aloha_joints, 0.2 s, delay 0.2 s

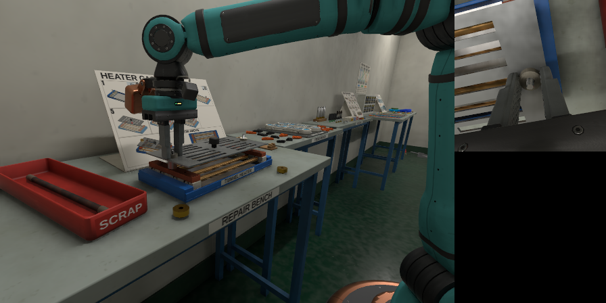R joints -63 6 95 0 78 35, 363 586 85, 0 0 -100, -46 89 0, 23. Camera -136 673 217, 89 -39 -25, -40 -92 3
[-1.095, 0.111, 1.661, 0.002, 1.370, 0.615, 0.21]

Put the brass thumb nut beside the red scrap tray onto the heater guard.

[-1.098, 0.105, 1.618, 0.002, 1.420, 0.601, 0.40]
